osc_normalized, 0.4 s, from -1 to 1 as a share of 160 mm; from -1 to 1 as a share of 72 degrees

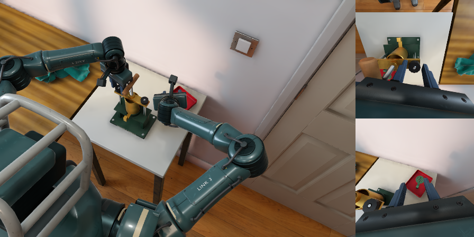R 577 -136 206, 76 13 -64, 32 -93 18, 46. L 535 58 200, 0 0 -100, 37 93 0, 38. Base. Camera -45 -272 1138, 49 8 -87, 30 -95 9

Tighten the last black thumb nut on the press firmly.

[0.000, 0.000, 0.000, 0.000, 0.000, 0.000, 0.17, 0.000, 0.000, 0.000, 0.001, -0.001, 0.502, 0.31, 0.000, 0.000, 0.000]
